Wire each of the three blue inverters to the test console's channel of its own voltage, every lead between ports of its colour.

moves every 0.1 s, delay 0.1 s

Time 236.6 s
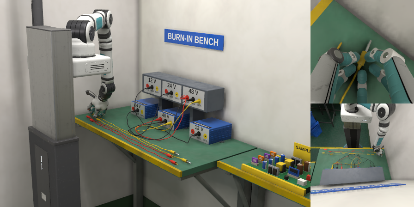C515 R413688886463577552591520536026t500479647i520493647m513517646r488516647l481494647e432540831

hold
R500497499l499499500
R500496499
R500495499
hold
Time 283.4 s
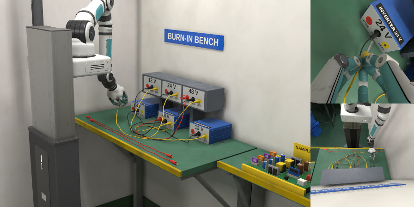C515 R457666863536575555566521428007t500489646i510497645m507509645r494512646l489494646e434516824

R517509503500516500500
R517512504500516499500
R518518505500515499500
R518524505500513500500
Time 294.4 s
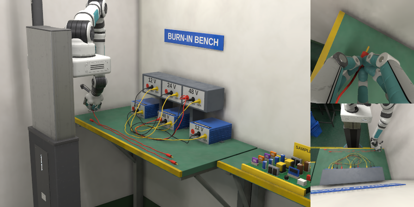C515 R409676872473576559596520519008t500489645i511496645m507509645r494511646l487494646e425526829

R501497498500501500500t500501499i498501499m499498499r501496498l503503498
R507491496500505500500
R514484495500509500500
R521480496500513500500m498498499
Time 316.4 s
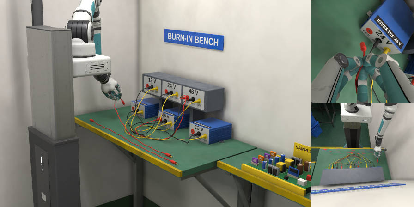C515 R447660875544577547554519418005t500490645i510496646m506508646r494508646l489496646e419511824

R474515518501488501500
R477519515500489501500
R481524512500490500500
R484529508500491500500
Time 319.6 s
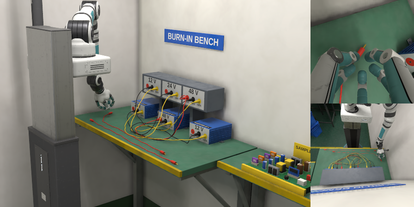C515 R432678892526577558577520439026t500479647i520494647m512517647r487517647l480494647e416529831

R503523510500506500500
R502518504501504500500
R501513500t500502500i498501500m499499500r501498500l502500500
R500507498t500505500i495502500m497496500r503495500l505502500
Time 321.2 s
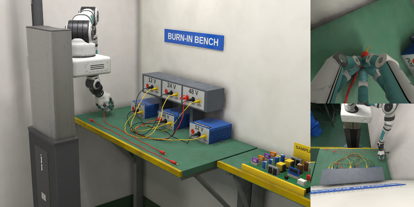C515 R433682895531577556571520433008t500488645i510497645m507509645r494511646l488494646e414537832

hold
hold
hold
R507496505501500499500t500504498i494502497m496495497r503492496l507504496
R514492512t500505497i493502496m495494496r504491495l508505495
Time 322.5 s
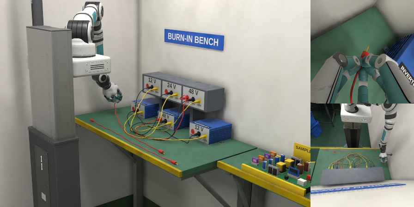C515 R447669904539570559567522429007t500489645i509497645m506509645r495511645l489494645e420530831

hold
hold
R505492494501501499500
R510485489502502499500
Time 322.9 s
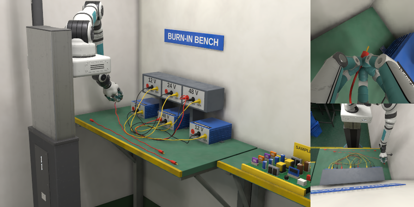C515 R448668904540569560567522429007t500489645i509497645m506509645r495511645l489494645e420529831

R514481484502504499500
R517479481502505498500
R519479481502505498500
R519480480502505499500
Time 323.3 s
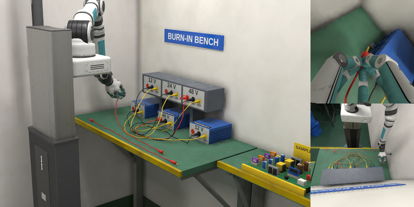C515 R454661898545567559564523426007t500489645i509497645m506509645r495511645l489494645e423522828

R519481479501506499500
R520482479500506500500
R521483480499506500500
R522483480499507500500
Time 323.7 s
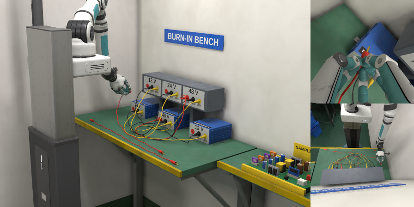C515 R463653889550566556558524422007t500489645i509497645m506509645r495511645l489494645e427514824

R521483480499508501500
R522484480498508502500
R523484482498509503500
R524485484497510503500
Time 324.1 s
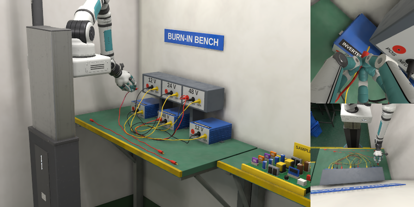C515 R473646881555568549548523415007t500489645i509497645m506509645r495511645l489494645e431506819

R520487487497509503500
R515490491497507504500
R509494495
hold
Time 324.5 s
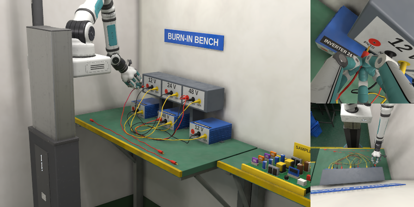C515 R482641875557573539535521409007t500489645i509497645m506509645r495511645l489494645e435501814

hold
hold
R502498500500500501500
R504497501499499502500
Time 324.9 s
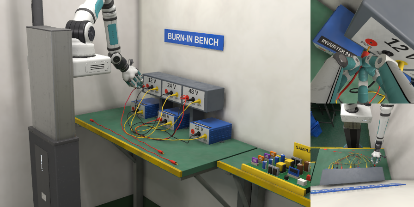C515 R482641875556573538535521409007t500489645i509497645m506509645r495511645l489494645e436500814

R505498502
R505499502500499500500
R505499502
R506499503
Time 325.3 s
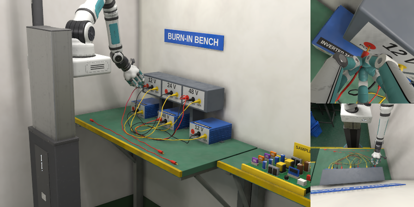C515 R484640876555575538535521409007t500489645i509497645m506509645r495511645l489494645e437500813

R507499504
R507497504
R506496503
R506496503
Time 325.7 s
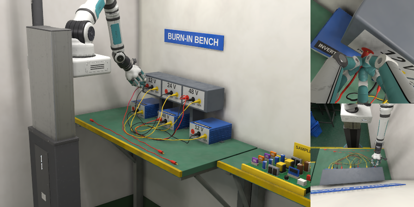C515 R487640878554575538536520409007t500489645i509497645m506509645r494511645l489494645e439501813

R507497504m496494496
R507496504
R508495505
R509495506
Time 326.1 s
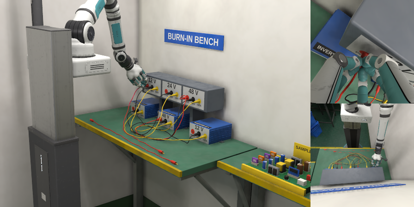C515 R488640879554575538536520409008t500489645i509497645m506509645r493511646l487495646e439501813

Ri493502496
Rt500504498
Rt500500501i499500499m501499500r504495497l506501497
hold
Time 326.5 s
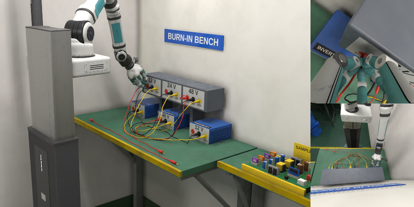C515 R489639879554576537536520409008t500489644i508497645m504509644r490512647l485496647e440501813

Ri500501499
Rt500500499i499501499l507501497
R505499503t500499499i501500500m502500500r505496497l506500498
R503501501t500495500i505498501m505504501r502500498l501499499
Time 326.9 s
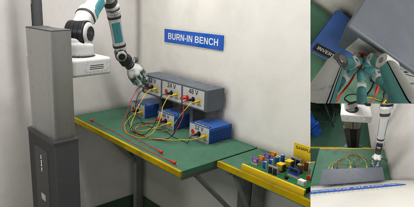C515 R489639879554576537535520409011t500488645i510497645m505510645r489513647l483496647e440500813

R500502499t500492501i508497501m507507501r499503499l498498499
R498503498t500492501i508497501m506506501r498504499l496498499
R495502495t500495501i507497501r497504500l496498500
R493500493i507497502r498503501
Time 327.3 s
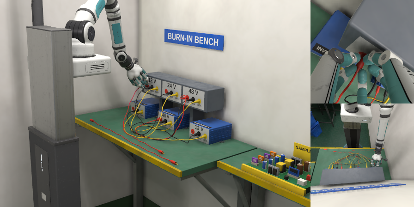C515 R488640879555575538535521409024t500480646i516495645m511516646r489516646l481494646e439501813

R493494489500502500500r499501501l499500501
R494488483500504500500i501500500
R496486473500507500500
R498489462500511500500
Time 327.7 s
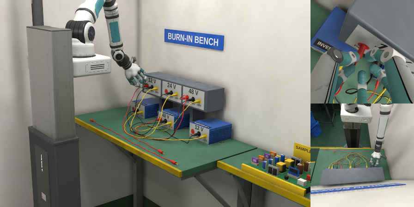C515 R486637874556575536532521407027t500479647i521493647m512517646r487517647l480493647e437498812

R501494454500514500500i499500500
R503498450500516500500
R505501450499517500500
R506504450499518500500
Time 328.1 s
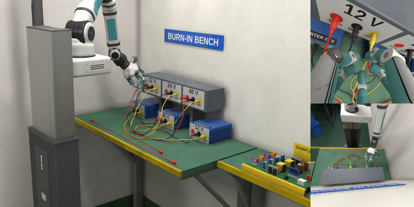C515 R486635853562575523511521403027t500479647i520493646m512517646r487517647l480493647e436492807

R506506450500518500500
R506507450500517500500
R506509450500517501500
R506511451500517501500
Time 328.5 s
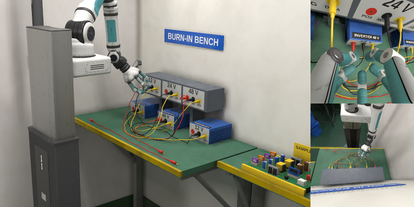C515 R489638831566575506485521403027t500479647i520493646m512517646r487517647l480493647e439492805

R507512452499517500500
R507513452499517500500
R506514452500517500500
R507515452500517500500
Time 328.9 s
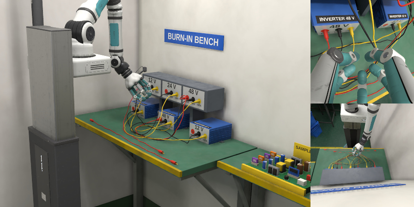C515 R492644810564576489460520411027t500479647i520493646m512517646r487517647l480493647e445495805

R507517452500516500500
R507518453500516500500
R506518454500516500500
R506519454500516500500
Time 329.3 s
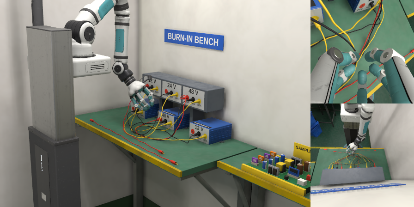C515 R495652789559576473439521423027t500479647i520493646m512517646r487517647l480493647e456501805

R507521454500516500500
R507522455500516500500
R507522456500515500500
R506523456500515500500
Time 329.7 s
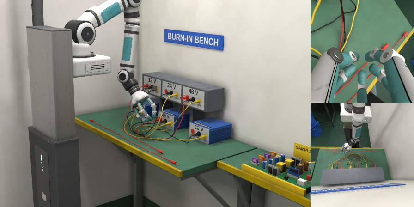C515 R498661768551576460422520440027t500479647i520493646m512517646r487517647l480493647e471511800

R506523459500514500500
R505522463500513501500
R504517471500510500500
R502512479500507500500
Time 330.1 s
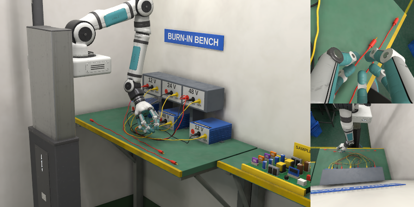C515 R501672751541576450411520458027t500479647i520493646m512517646r487517647l480493647e485522790

R501506489500504500500
R500502496
hold
hold
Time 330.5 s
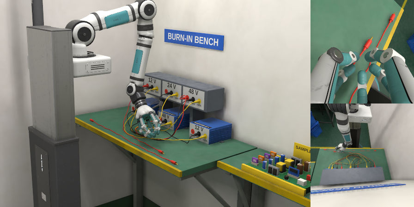C515 R501674747538576448409520462027t500479647i520493646m512517646r487517647l480493647e489526786

R503500494500501500500
R506502487501503500500
R509505481501504500500
R511508478500504500500
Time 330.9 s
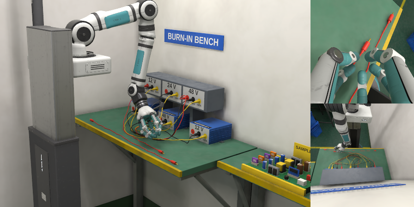C515 R503675743537577447408520465027t500479647i520493646m512517646r487517647l480493647e490526783

R511513477500504500500
R510518479500504500500
R507520485500503500500
R504519491
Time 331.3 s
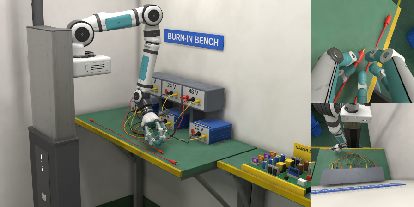C515 R508682734533577445406520471027t500479647i520493646m512517646r487517647l480493647e496531772

R501515496
R500511498500500499500t500502500i499501500m499500501r502498500l502501500
R499506500t500506500i495502500m497497501r503496500l505502500
Ri492503500m495494500r503496500l505502500
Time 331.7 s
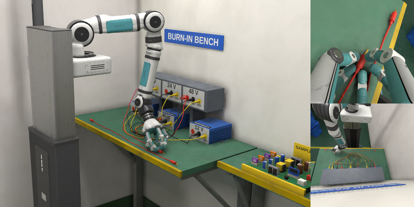C515 R508688733533577445406520472024t500480647i520494646m512517647r489516646l482493646e498539770

R499501501t500505500i495501500m497495500r502496500l504502500
R499502501t500505500i495502500m496495499r499499500l500501500
Rt500502498i497501498m498497498r500497498l502502498
R499501500t500504497i494502496m496494496r502494497l506504497
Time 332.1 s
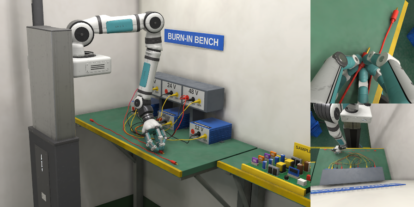C515 R508689733533576445406520472012t500487647i513496647m508511647r493513646l487494646e498540771

R499498500i494502496r502493497l506504497
R499493500t500504498i495502497m497495497r502493497l506504497
R499488499t500502499i497501499m498497498r501495498l504503498
R500485499t500503499i496502498m497496497r502494497l505504497
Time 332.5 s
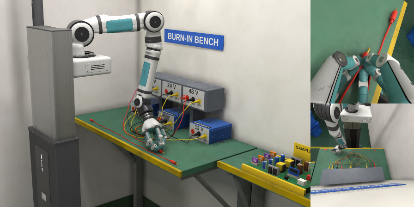C515 R508687733533577445406520471008t500488645i510496645m506509645r494512645l488494645e498539771

R499484499
R500484500
R499490500
hold
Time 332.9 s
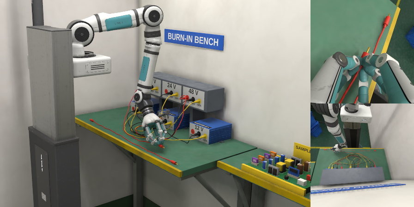C515 R508681733533577445406520471008t500488645i510496645m505508644r495512645l488494646e497532771

R499499499
hold
R500499499t500504498i495502497m497496497r502493496l507504496
R504498500500497500500t500505497i493503496m496495496r503491495l508505495
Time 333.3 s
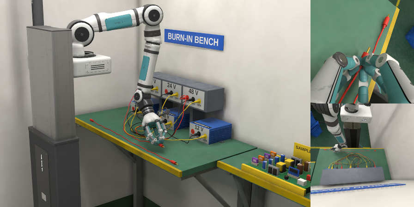C515 R508680733533576445406520471008t500488645i510496645m506508644r494512645l488494646e497531771

R509496501500492500500
R513494501500488500500l508505495
R515492502500485500500m496495497
R516492504500484500500
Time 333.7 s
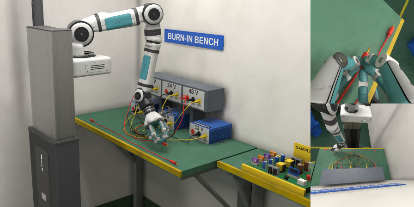C515 R513679734540576450411520459007t500489645i510497645m505508644r494512645l489495645e497530769

R516493506500484500500
R516493507500484500500t500502499i497501498m499497498r501494497l505503497
R516494508501483500500
R515495509501483500500i496502498m498497498r502493497l505504497
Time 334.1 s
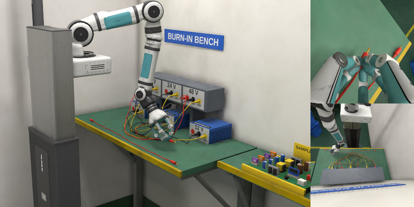C515 R521676738551577461424519438007t500489645i510496645m505508644r494512645l489495645e497527764

R514494510500484499500t500504498i494502497m498496497r503492496l507504496
R513494512500484499500i493503496m497495496l508504495
R513496512500484500500t500505497r504491495
R512497513500484500500m496495497
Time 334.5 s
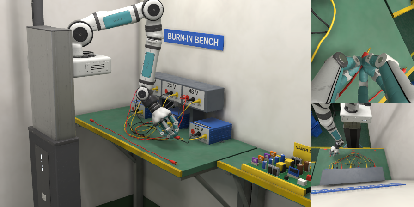C515 R527674743559576475442520421007t500489645i510496645m505508644r494512645l489495645e497525760

R512497515501484500500
R511497515501483500500t500504498
R510497516500483500500
R510498517500484499500
